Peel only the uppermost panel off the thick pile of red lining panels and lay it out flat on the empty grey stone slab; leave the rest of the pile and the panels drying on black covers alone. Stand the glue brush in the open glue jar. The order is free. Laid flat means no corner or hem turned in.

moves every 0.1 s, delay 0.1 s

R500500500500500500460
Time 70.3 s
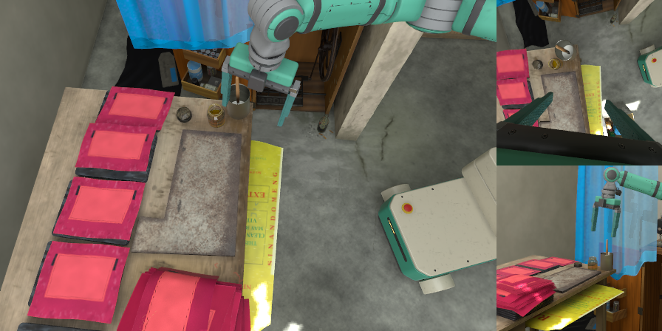C567 R506678361489599494594509466128e601633399

R498501496499497501460
R496501491497493502466
R493502485496489504500
R491504480494486506500
R489506475494484507500
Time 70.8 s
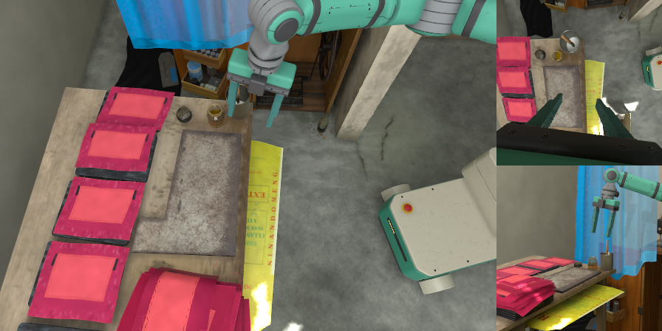C567 R504679356485598488597512478082e601634399

R487507473494484507500
R485508470494484508500e497509492
R485508469494484509500e498509492
R486509469495484509500
R486510470495485510500
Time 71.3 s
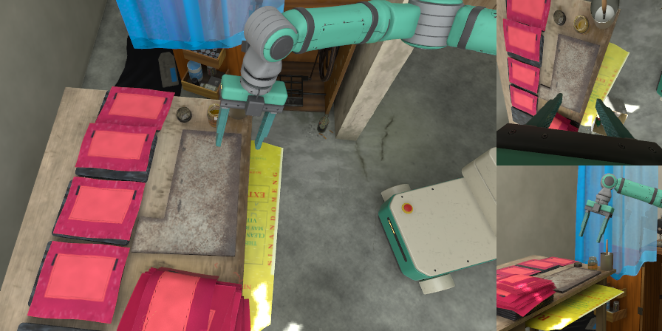C567 R496683340478593472597525506082e600640395

R485510469495485510500
R485510469495485511500
R486511470496485511500
R487512471497485511500e497510489
R486512471499486511500
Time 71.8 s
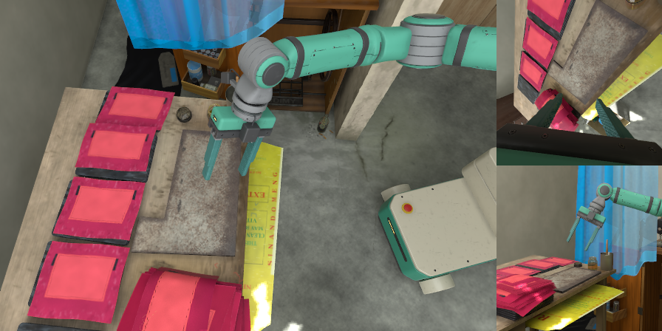C567 R488689324471585457584544530082e599648388

R487513472499486511500
R487514471499485512500
R487513472499486513500
R487514472499487513500
R487515472498487513500
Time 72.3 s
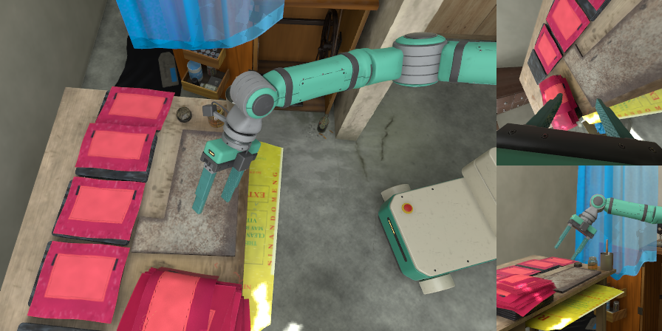C567 R481697308466577447561561550082e596653379

R486514472498488514500
R487514472497489515500e499512484
R487514473496490516500
R487514473495490516500
R487513473495492515500
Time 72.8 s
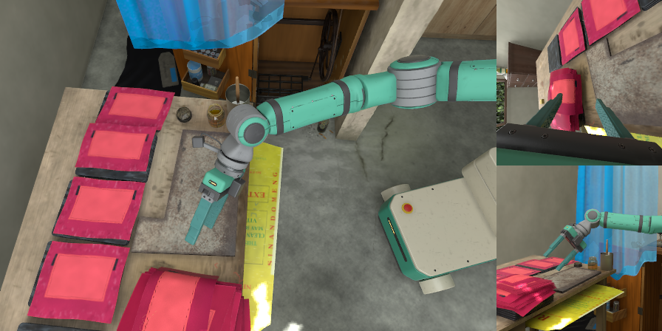C567 R474705293460564434530577556082e595659369

R489512476495494513500
R491509481496495510500
R493508486498497507500
R495505491499499504500
R498503494
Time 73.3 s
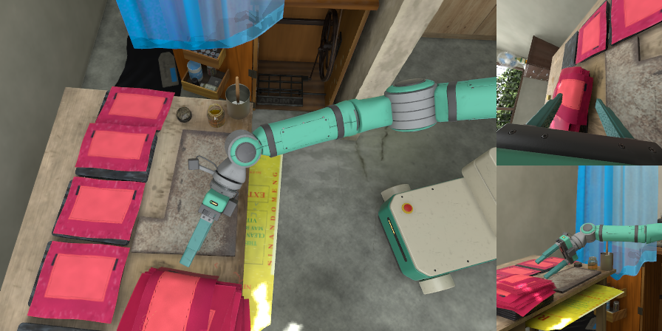C567 R468710282456551426509584553082e594665357

R498501498
R499501499
hold
hold
R500501499500500500514
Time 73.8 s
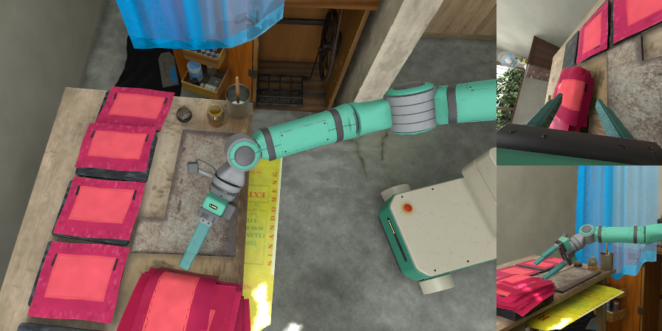C567 R468711281456550426508585553082e593665356

R499506491
R498512482
R498513475
R496513476500501500500
R495511478
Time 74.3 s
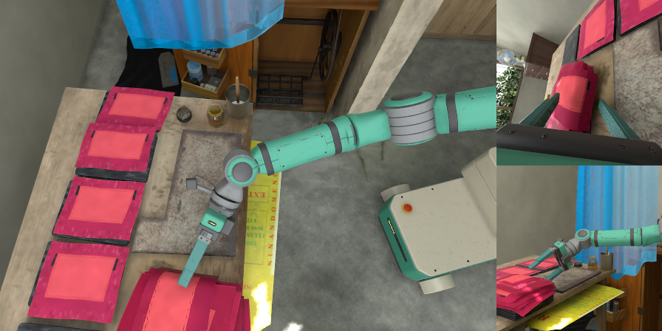C567 R467716272456550426508585552096e591665349

R496508481
R497500487
R498493495
R501488506e502499514
R502484513
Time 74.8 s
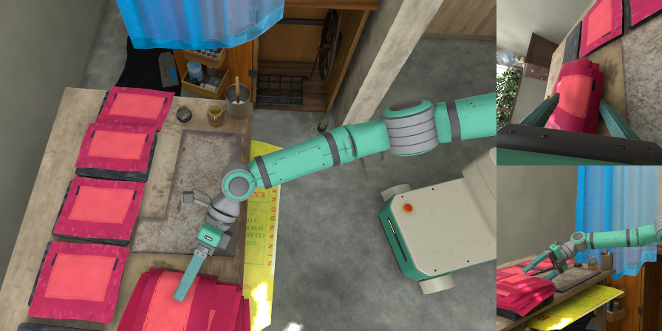C567 R465717266455550426508585552096e589663342

R502481515
R503481512500500500460
R502485508500500500460
R501491504500500500460
R501497505500500500460
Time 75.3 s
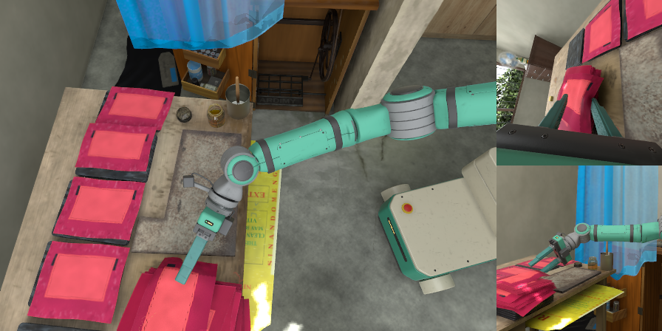C567 R466708272455550426509585553041e591663351

R501500507499500500465
R501501505
hold
hold
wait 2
R504496509504500500500
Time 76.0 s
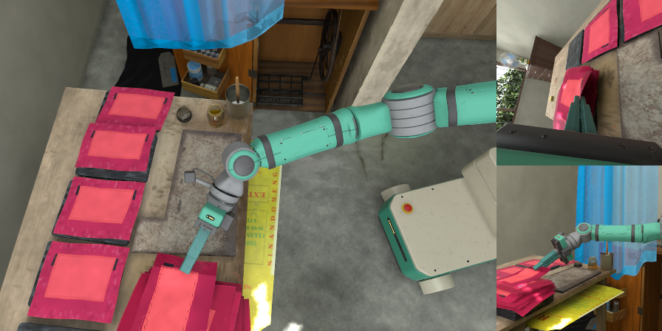C567 R467708274455550426509585552002e592663353

R509492520507499500500
R513489530509499499500e506494531
R514491535509499498500e507492533
R513495540510498498500e507492529
R510501541510498499500e506493524
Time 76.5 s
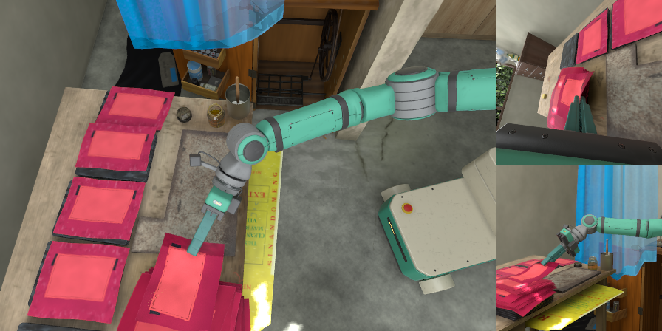C567 R471704286456559432509578562002e595662365

R507509541510498499500e504492519
R504515540510498498500
R501519539510498498500
R500521538510498498500
R499522537510499499500
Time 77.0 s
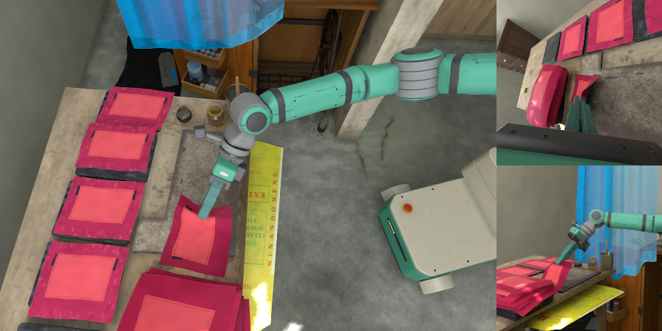C567 R475709308460571443508565575002e597658375

R499521538511499499500e497491506
R499520539510498498500e496489506
R499518540509498498500
R499517539506499499500
R499515537
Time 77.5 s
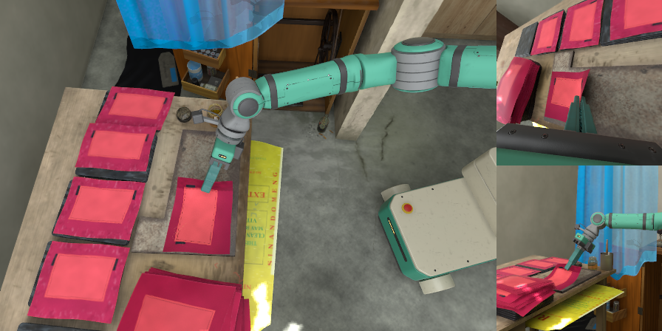C567 R475721329464581455507551586002e596654377

R500511531
R500508522
R500504512
hold
hold
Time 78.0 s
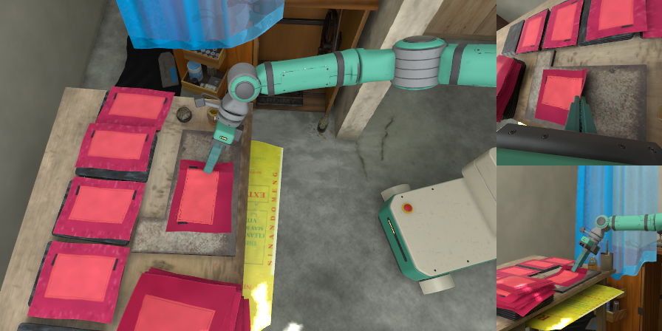C567 R475726344464582456507549587002e596654378

hold
hold
R499498501501500500523
R499495502501500500540
R500493506500500500540
R501491510500500500515
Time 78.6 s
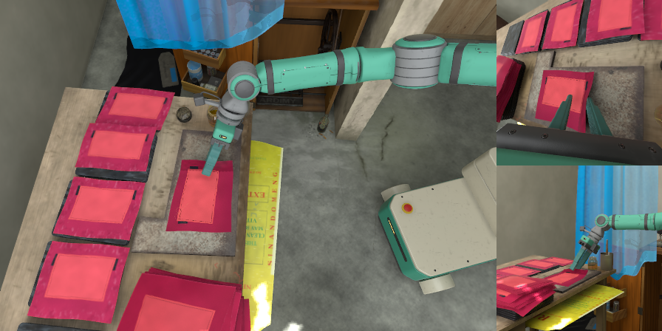C567 R474725345464583457507548587045e596654379

R501487513503500500500e501490511
R501484514506500499500
R501489510505500499500
hold
hold
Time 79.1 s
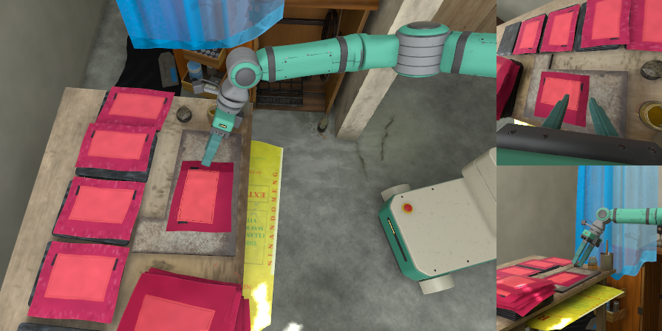C567 R475719350464585462507543590050e597649383

hold
R502491505503503501500
R505480512507505502500
R509469518509506502500
R511463520509507503500
R512457523510507503500e515484529
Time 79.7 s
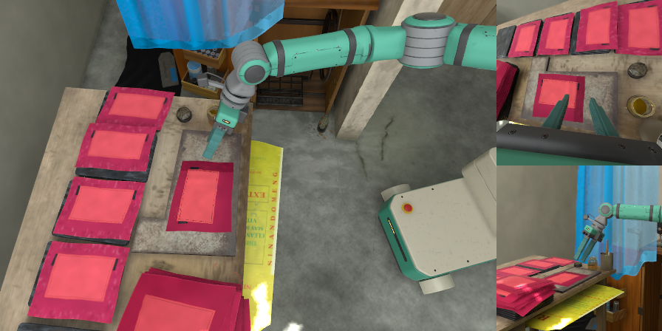C567 R477711355460588472512535593050e601648390

R514456525510506502500e513479527
R517459529510506502500e514480525
R520465534510507502500
R524475539510507501500
R527486543510506500500
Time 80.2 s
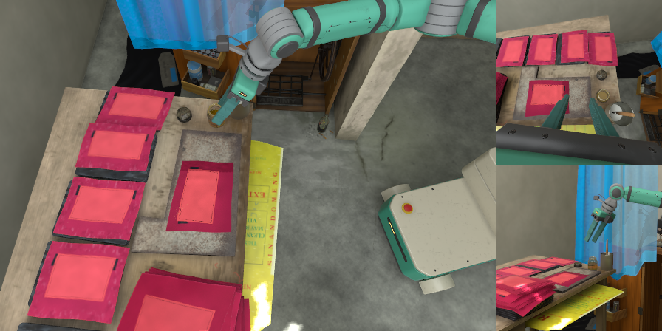C567 R486689370453588495523518596050e610639405

R526496541510506500500e524496521
R524503537509506500500e522498517
R519505529506504500500e518501512
R514504522504503500500e513501508
R509503514503502499500
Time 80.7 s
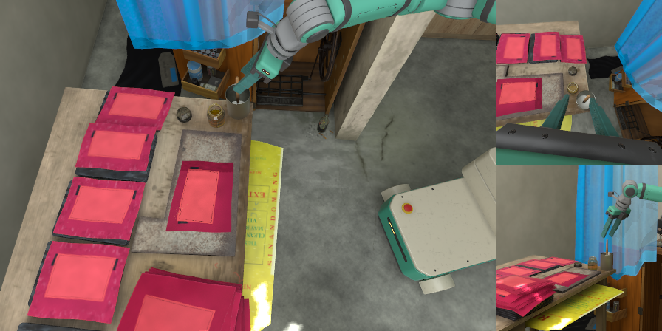C567 R499686391452587515533503594050e622638415

R505502508
R502501502
R501500500
hold
hold
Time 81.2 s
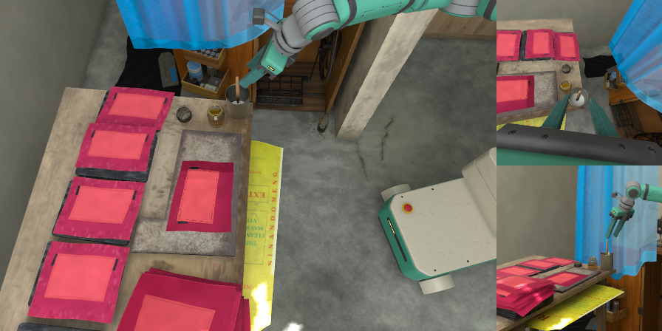C567 R502687395453587518535500594050e625638417

R494511502
R487522505
R482532506
R480536508500500501480e490512488
R483533506e492510489
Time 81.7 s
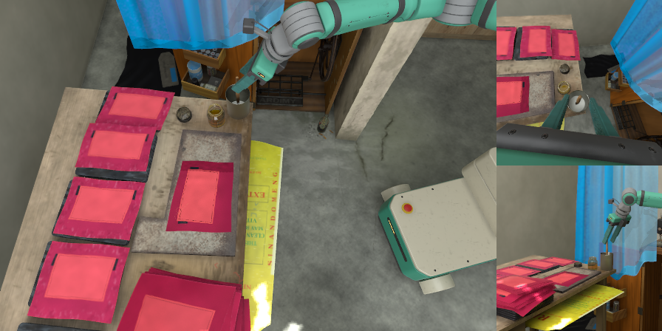C567 R496698397454587517535500594050e622642414

R488523505e494507492
R494511502
R498503501
hold
R500500501500500500470
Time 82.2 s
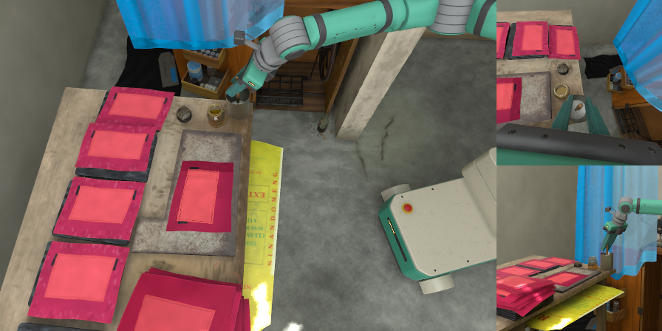C567 R492706399453587517535500594030e619645410

hold
hold
hold
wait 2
R500489499
R500477499
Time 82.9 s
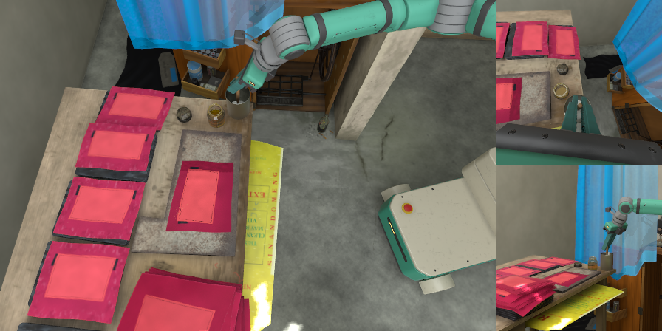C567 R492706399453587517535500594009e619645410

R500465500
R500457500e496477507
R498454499e494473506
R494455497e490474502
R481468489e479479491
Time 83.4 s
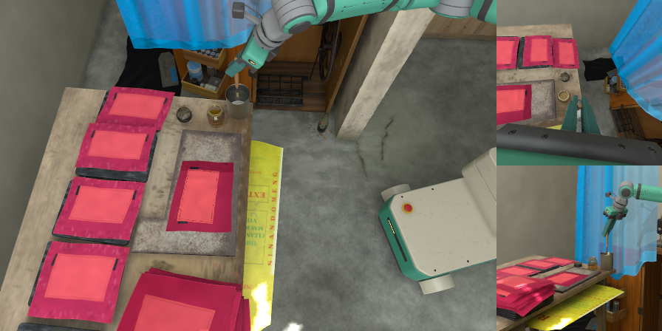C567 R491684399453586517535500594009e618635413

R469483482e469484480
R465501479e468492474
R469513483e474500475
R481521489
R493521496
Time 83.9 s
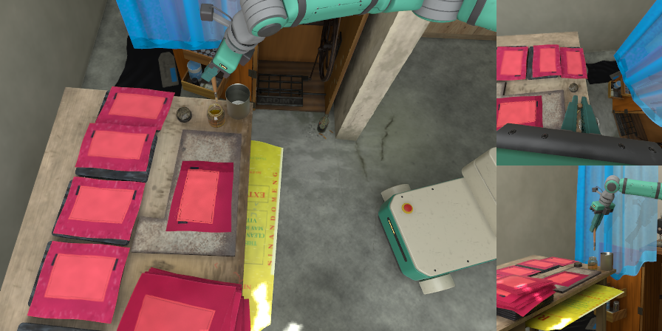C567 R476682390454587517535500594009e603628403

R499513500
R500505501
hold
hold
R500508500
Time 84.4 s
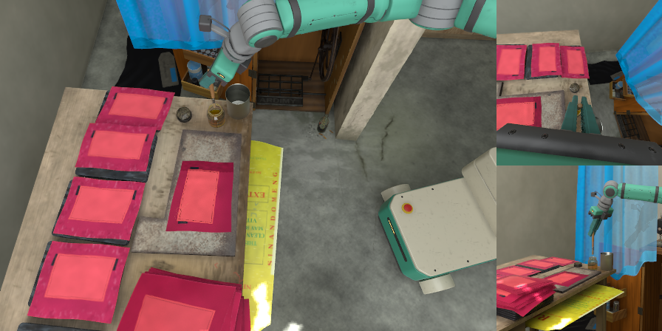C567 R475687390453587517535500594009e602632401

R500517501
R500525501
R500528501e502512497
R501529500e502511496
R500525500e501511496
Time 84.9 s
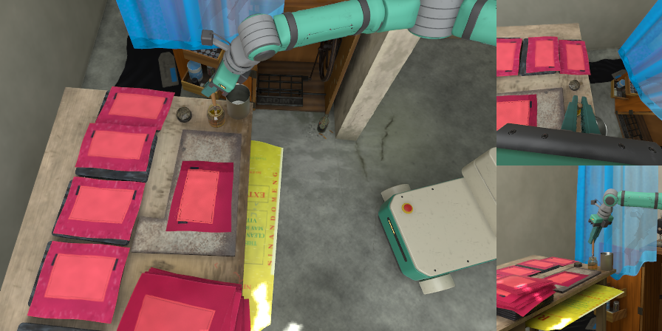C567 R475698390453587517535500594009e603636400

R500520499
R500514500
R500506500
hold
hold
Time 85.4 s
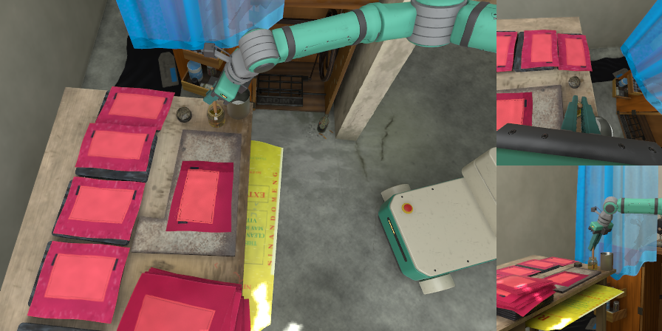C567 R475706390453587517535500594009e603641398

R500500500
R500500500500500500531
hold
hold
hold
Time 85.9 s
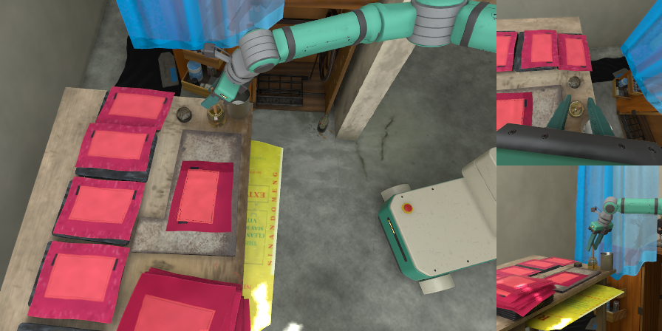C567 R475706390453587517535500594040e603641398

R501498500
R505490498
R510480496
R517469494
R521461492e512486519
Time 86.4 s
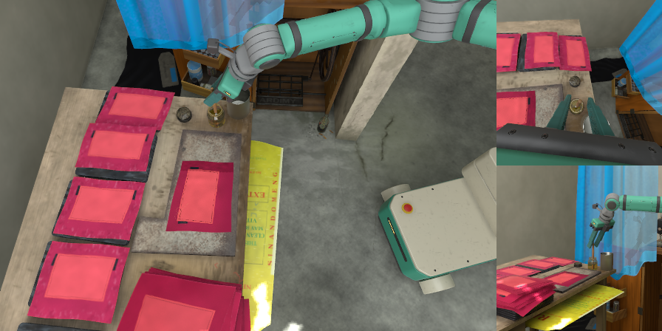C567 R478700389453586517535500594040e605640400

R523458492e512482519
R523459492e510483516
R519465493e508486512
R515474495
R508485497
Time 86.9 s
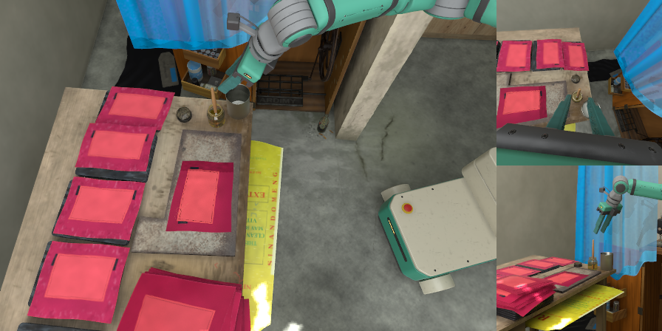C567 R490679385453586517535500594040e611633409

hold
hold
hold
hold
hold
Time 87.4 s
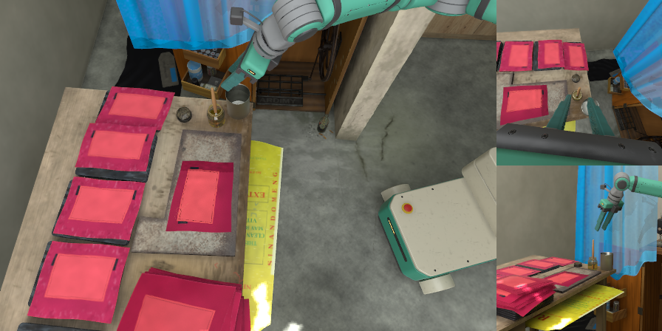C567 R491677384453587517535500594040e612631410

hold
hold
hold
hold
hold
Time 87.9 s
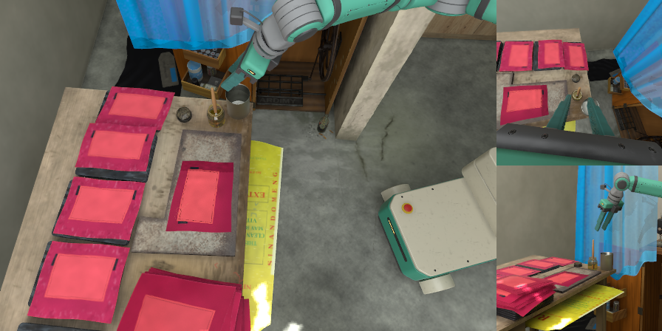C567 R491677384453587517535500594040e612631410

hold
hold
hold
hold
hold
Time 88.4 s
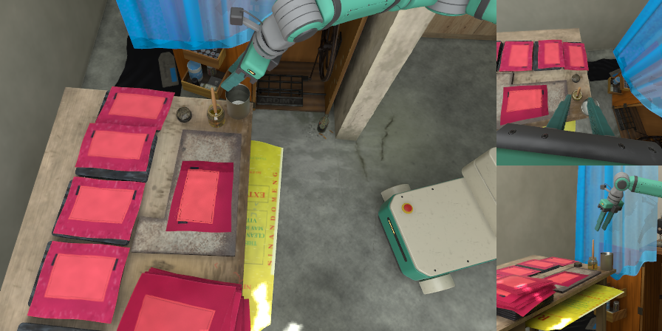C567 R491677384453587517535500594040e612631410

done
